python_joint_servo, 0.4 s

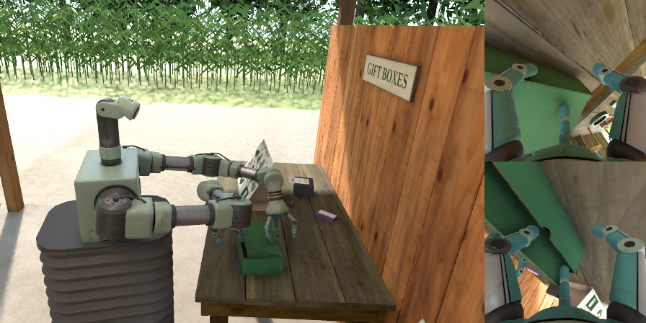R joints 84 -3 -101 101 93 -111 29, 468 94 83, 45 -5 -89, -36 91 -23, 94, tips 0 -53 147, 47 27 147, -50 27 147. L joints 79 15 -81 55 -110 84 -23, 653 36 100, 8 -40 -91, 81 -51 30, 97, tips 0 55 147, 48 -28 146, -50 -29 147. Torso joints 385. Base. Camera 145 -1127 904, 25 90 -36, 97 -25 5
right.servo_j([1.466, -0.051, -1.760, 1.762, 1.622, -1.935, 0.498])
right.gripper.move(0.094)
right.move_thumb(0.000, -0.053, 0.147)
right.move_index(0.047, 0.027, 0.147)
right.move_middle(-0.050, 0.027, 0.147)
left.servo_j([1.386, 0.263, -1.408, 0.961, -1.928, 1.465, -0.399])
left.gripper.move(0.097)
left.move_thumb(0.000, 0.055, 0.147)
left.move_index(0.048, -0.028, 0.146)
left.move_middle(-0.050, -0.029, 0.147)
torso.move(0.385)
base.move(0.000, 0.000, 0.000)

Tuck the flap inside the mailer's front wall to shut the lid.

right.servo_j([1.520, -0.074, -1.771, 1.846, 1.708, -1.961, 0.602])
right.gripper.move(0.096)
right.move_thumb(0.000, -0.056, 0.147)
right.move_middle(-0.049, 0.027, 0.147)
left.servo_j([1.377, 0.268, -1.426, 0.998, -1.960, 1.444, -0.376])
left.gripper.move(0.105)
left.move_index(0.048, -0.029, 0.146)
left.move_middle(-0.053, -0.046, 0.145)
